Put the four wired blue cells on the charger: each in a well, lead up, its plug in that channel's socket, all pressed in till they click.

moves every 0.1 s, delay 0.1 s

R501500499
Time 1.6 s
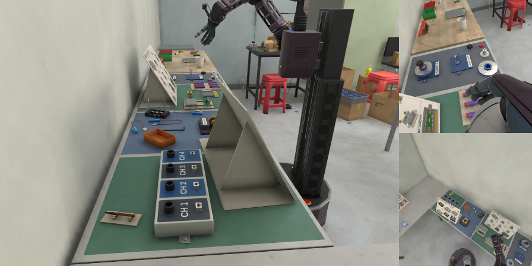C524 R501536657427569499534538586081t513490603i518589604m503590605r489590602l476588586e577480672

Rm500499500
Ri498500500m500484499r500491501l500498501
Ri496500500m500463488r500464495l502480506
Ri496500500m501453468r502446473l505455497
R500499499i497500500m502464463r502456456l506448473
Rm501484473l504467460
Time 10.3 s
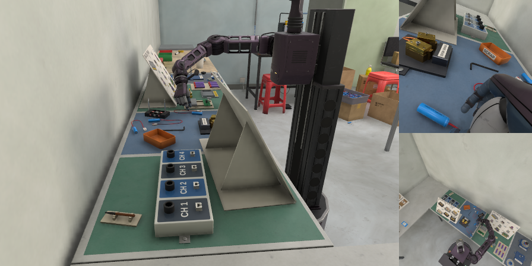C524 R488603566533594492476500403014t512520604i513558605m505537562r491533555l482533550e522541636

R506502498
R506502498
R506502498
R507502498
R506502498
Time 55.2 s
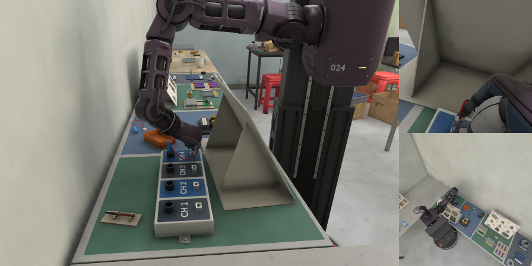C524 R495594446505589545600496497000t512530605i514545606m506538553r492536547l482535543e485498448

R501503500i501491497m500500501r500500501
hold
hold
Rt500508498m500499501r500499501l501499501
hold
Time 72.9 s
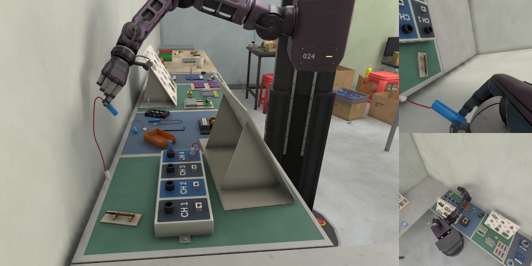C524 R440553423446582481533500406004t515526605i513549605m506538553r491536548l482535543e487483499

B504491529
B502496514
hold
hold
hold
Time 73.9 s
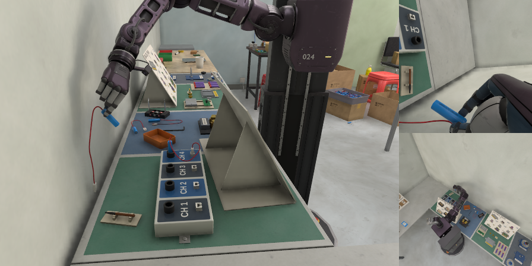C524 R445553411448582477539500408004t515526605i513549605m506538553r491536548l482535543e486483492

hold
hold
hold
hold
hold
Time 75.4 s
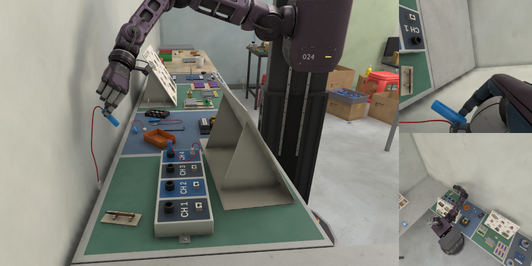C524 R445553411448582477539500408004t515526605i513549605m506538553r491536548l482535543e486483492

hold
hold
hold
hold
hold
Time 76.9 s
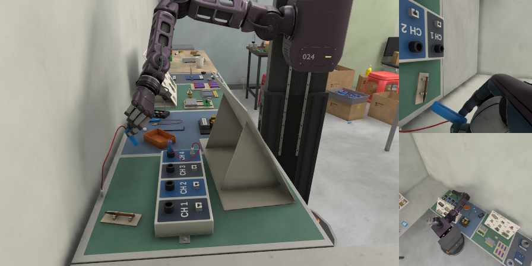C524 R459569416434568467546501411004t514527605i513549605m506538553r491536548l482535543e482493499

R532517512493492520500
R533518513492492520500
R535520514492492519500
R533522513494494515500
R530524512496496511500
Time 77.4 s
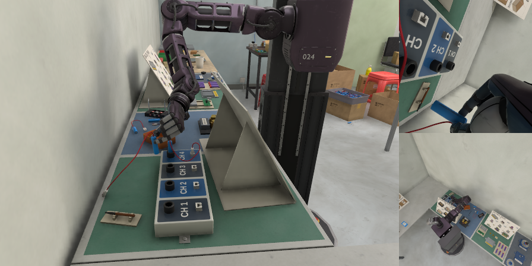C524 R475578422422539451556506417004t514527604i513549605m506538553r491536548l482535543e481505502

R521523508
R513519505499500502500
R507512502
R503505501
hold
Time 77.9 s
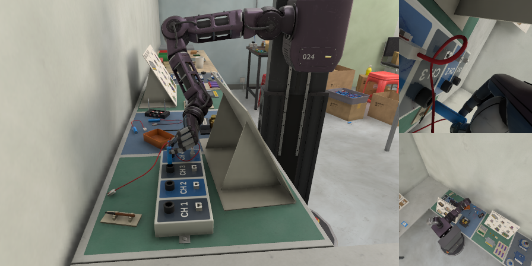C524 R481586424421534449556508418004t514527604i513549605m506538553r491536548l482535543e481516504

hold
hold
hold
hold
hold
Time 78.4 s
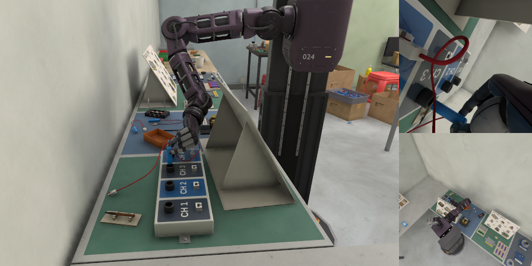C524 R481586425421534449556508418004t514527604i513549605m506538553r491536548l482535543e481516504

hold
R501500499
R501501499501500498500
R501503498
R501504499501500498500
R502505499
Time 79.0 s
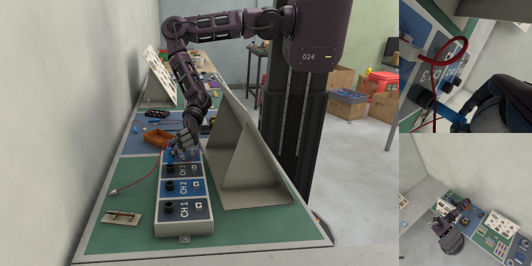C524 R481587424422536449556507418004t514527604i513549605m506538553r491536548l482535543e481516504

R501505500
R501505500
R501505500
R501505500t501510497i502490497
Rt502512497i502489496
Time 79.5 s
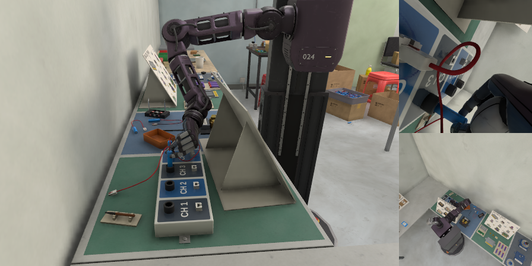C524 R481589424422537449557507418004t513527604i513549605m506538553r491536548l482535543e482519504

Rt502514496i502487495r500500499
Rt501509498i501491497
Rt502510497i502490497
Rt502513496i502488496
Rt502515496i503486495
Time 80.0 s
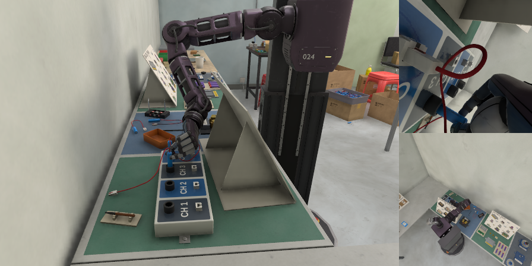C524 R481590424422537450557507418004t514527605i513549605m506538553r491536547l482535543e482519504

Rt502516495i503484494
Rt502517494i503483493
Rt502518493i502481491
hold
Rt501515495i500482492
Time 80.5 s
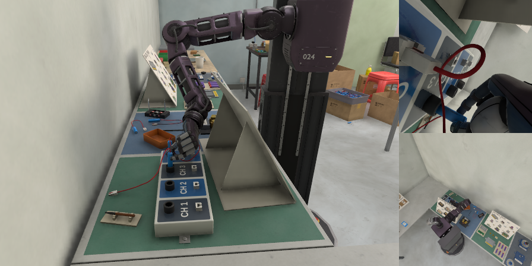C524 R481589424422537449557507418003t514528605i515549606m506538553r491536547l482535543e482519504

Rt501507498i501493498
R501499500t501500500i503501501
Rt501498500i503503501
R501498500t500496500i501505500
R501495500i501504500
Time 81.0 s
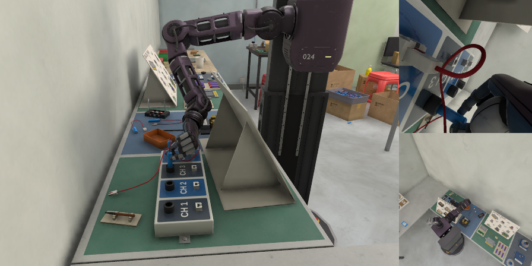C524 R481590424422537450557507418006t515526605i516551606m506538553r491536547l482535543e482519504

R501492500i500504500
R501489500i498502500m500499504r500498502l500500502
R501488500t499500500m500500505r500498505l500499503
R501491500i498500499m499500506r500499504l501497504
Ri498500499m499500505r500500503l501498504
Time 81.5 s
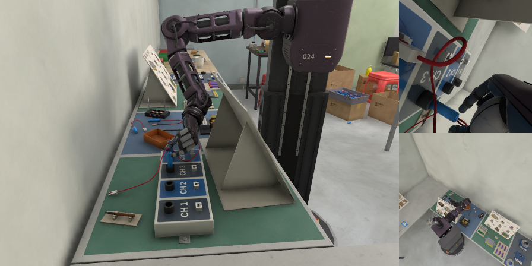C524 R481585424422537450557507418011t514523605i514556606m506537557r491534550l481534545e481514503

Rm500499504r500500502l500500503
Ri499500500m500500502l500500502
Rt499500500m500500502r500500502
R501500499t499506499i500496500r500500503l501500502
R500500498t499506500i500495500
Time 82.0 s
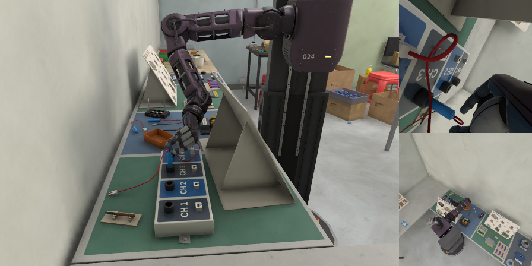C524 R481585424422537450557507418009t513524605i513555605m505536562r491534554l482533549e481514503

Rt500506500i500495500
Rt500504500i500495500
Rt500503499i500497499
R501500500t501513495i502487495m500500498r500500498l500500498
R501502500t500504499i500496499m500500499r500500499l500500499
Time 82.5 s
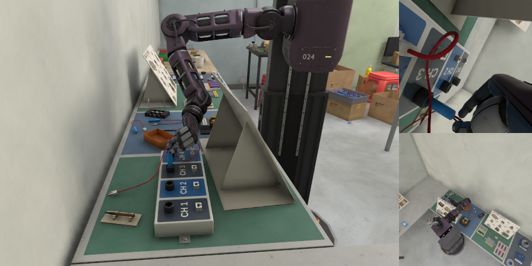C524 R480585424422537450557507418000t513533603i514546604m505537562r491534555l482533550e481514503

R501504500t501511496i502489496m500500498r500500498l500500498
R501505500t503521490i504480490m500500497r500500498l500500498
R500507500t504524488i505477487
R500508500t503518491i503482490m500500497r500500498l501500498
R500509500t504515493i503485492m500500497r500500498l501501498
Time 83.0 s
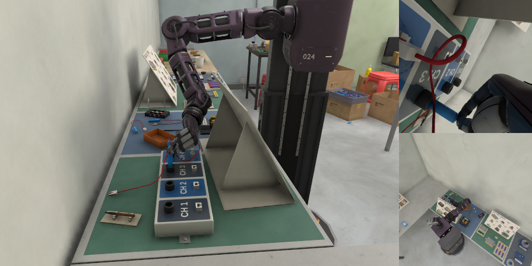C524 R480586424422537449557507418000t509537602i515542603m505537558r491534552l482533547e481516504

R500510500t505513495i502488494r500500498
R500512500t505510496i502489495m500500497r500500498l500500498
R499513500t505508497i501491496r500500498l500500498
R499512501t505507498i501493497m500500498r500501498
Rt505506498i501493497m500501498r500501498l500501498
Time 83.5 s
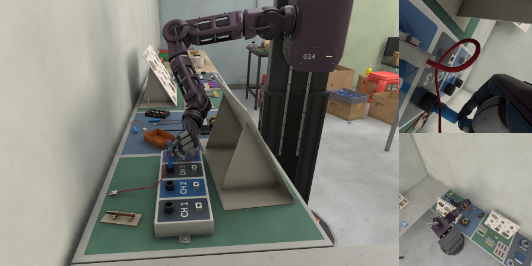C524 R480588423422536449557506418000t509537602i514542603m505537554r492534549l482534544e482519504

Rt505505499i501494498
Rt505504499i501495498r500501499
Rr500501499l500501499
Rt505503500i501496499
R500507501t505502500i501497499
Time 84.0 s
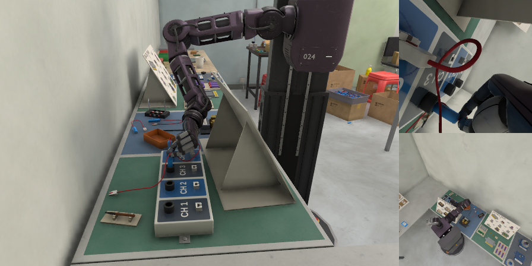C524 R480588423422536449557506418000t508537602i514543604m505538553r492536547l482535543e482519504

R501503501501500500500t505497501i500502501m500500502r500500501l501499502
R501498500500500500500t505489501i499510501m500499505r500499506
R501497500t504484502i498514502m500499505r500499507l501498506
R501496500t504484502i498513501r500499506l500499504
R501493500t502489501i499507500m500500502
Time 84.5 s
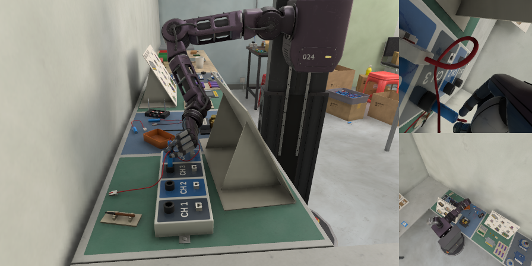C524 R480587424422536449557506418010t512523604i513555606m505537558r492534554l482533548e481517504

R499488500t501496500m500500502l500500501
R495481501t500500499r500500501l500500501
R492476502t500501500m500500502
R492476503m500500502l500500501
R493480502
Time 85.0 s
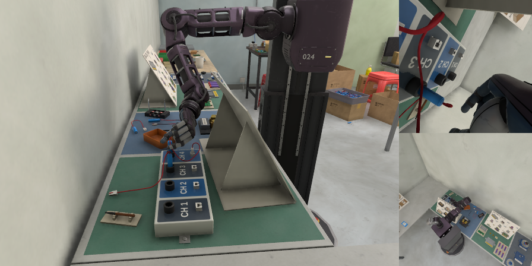C524 R478578424422536449557506418015t513520604i512558605m505537561r492534555l482533549e481506502

R496488501m500500502
Rl500500501
hold
hold
R493494507501503498500t500501500i500499500
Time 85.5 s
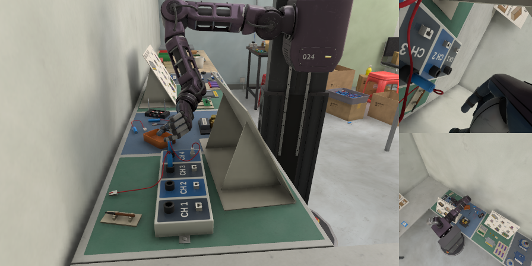C524 R476575425422536449557506418015t513520605i512558605m505537563r492534556l482533550e481502502

R484488515503507494500e504468495
R472489525505513490500e507460493
R466497531506518486500
R467503530506518486500
R473506524504515489500
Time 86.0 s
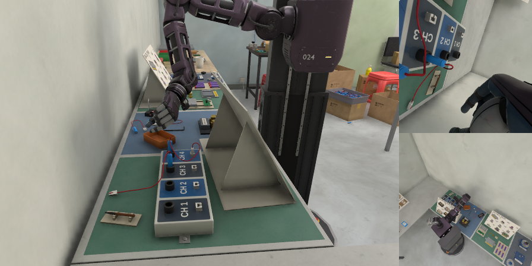C524 R463573437421553469539504408014t513521605i513558605m505537563r492534556l482533550e484487500

R485505514502509494500
R495502506
hold
hold
hold
B504501500
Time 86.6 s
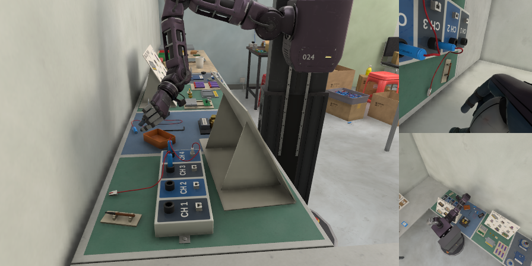C524 R459575441422558476532504405014t513521605i513558605m505537563r492534556l482533550e484486501

B514502500
R501500498501500500500 B528504500
B542506500
B553507500
B559508500
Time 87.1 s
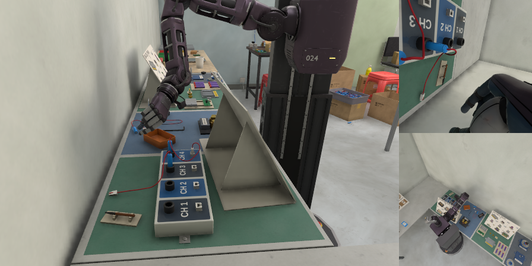C524 R460575428422558477532504405014t513521605i513558605m505537563r492534556l482533550e485486484

B560509500
B555508500
B546506501
B534505501
B519503500
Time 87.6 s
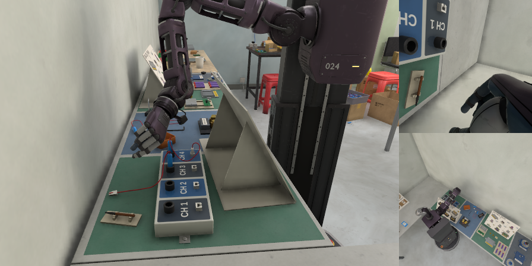C524 R462575398422558477532505405014t513521605i513558605m505537563r492534556l482533550e487486457

hold
hold
hold
hold
hold
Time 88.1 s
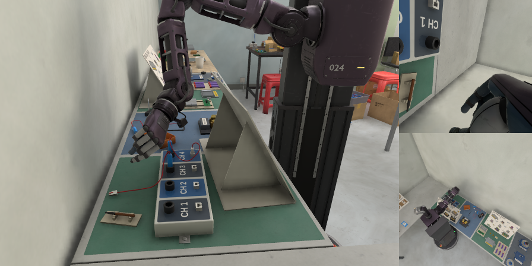C524 R462575397422558477532505405014t513521605i513558605m505537563r492534556l482533550e487486456

hold
hold
hold
R491505508501505496500
R479513515502511491500
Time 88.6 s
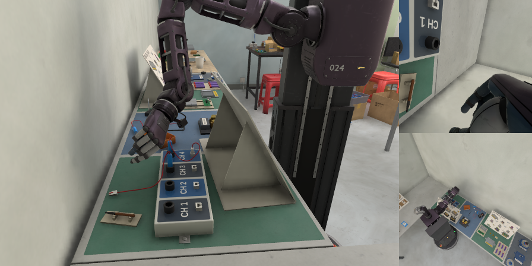C524 R462575397422558477531505405014t513521605i513558605m505537563r492534556l482533550e487486456

R469525522502515487500
R465534524501516486500
R469539520500514488500
R477539514500511491500
R487535509500506495500
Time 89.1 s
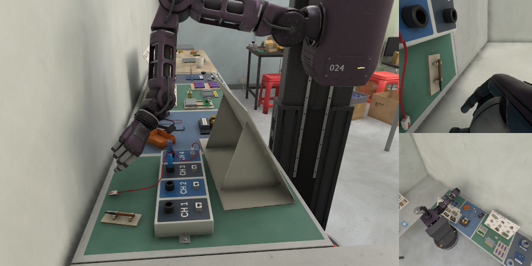C524 R446593408434575497507502400014t513521605i513558605m505537563r492534556l482533550e485498459

R494528504500503498500
R499517501
hold
R501500500500500500500
hold
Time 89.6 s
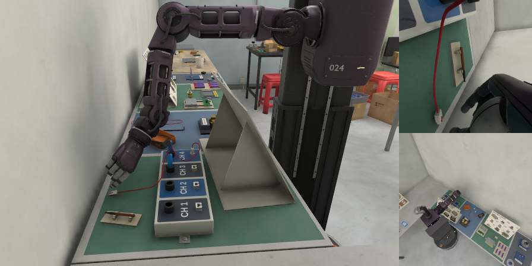C524 R444601409435576498505502400014t513521605i513558605m505537563r492534556l482533550e484506460

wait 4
R501499499
hold
hold
hold
R501509499499501500500
R501519499
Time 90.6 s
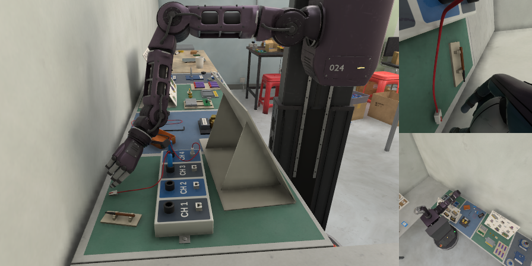C524 R444601409436576498505502400014t513521605i513558605m505537563r492534556l482533550e484507460

R501524499
R501520499
R502512499
hold
hold
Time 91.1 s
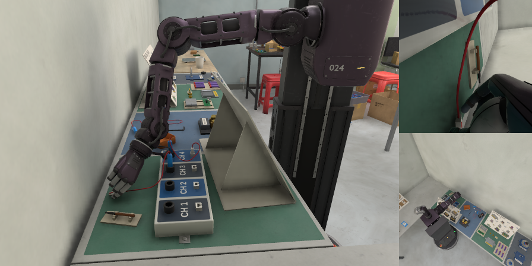C524 R444610409436577498504501400014t513521605i513558605m505537563r492534556l482533550e484515460

R501500500
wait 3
Rt500505500i500496500
hold
Rt500505500i500495500
Rt500505500i500495500
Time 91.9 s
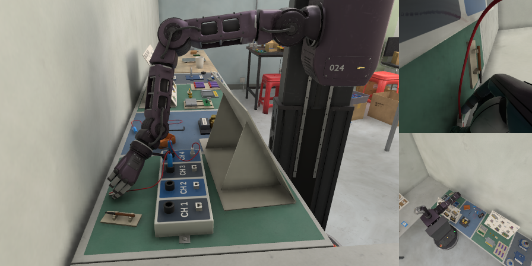C524 R444610409436577498504501400008t513525605i513555605m505537563r492534556l482533550e484515460

Rt500505500i501495500
Rt500505500i501495500
Rt500501500i500498500
Rt500506498i501493498m500500499r500500499l500500499
Rt501512495i502488495m500500497r500500497l500500498
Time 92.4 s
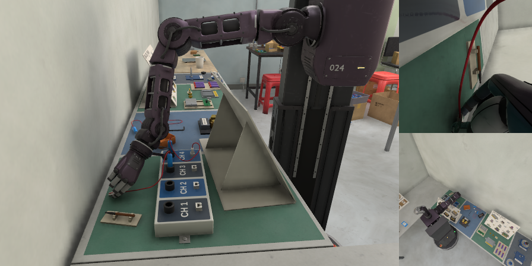C524 R444610409436577498504501400003t513528605i513551606m505537563r492534556l482533550e484515460

Rt502515494i503485494l501500498
R503498500t501510497i502490497m500500497l501500498
R512492501t501505498i501494498m500500497r500500498l501500498
R521484503501500501500t500505498r500500498
R527476504504501503500m500500497r500500498l500500498
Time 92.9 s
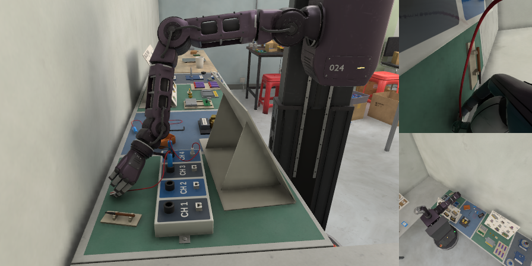C524 R447608409436577498504501400002t513529604i514550605m506537558r492534552l483533547e484511460

R528473504509501505500t500508498r500500498l500500498
R523473504513501506500t501509498i501493498m500500497r500500498
R517475503516500507500t501511497i501491497r500500498l500501498
R512476503518500508500t501512496i501489496m500500498
R510476503520499509500t501513496i502487496m500501498r500501498e503479488
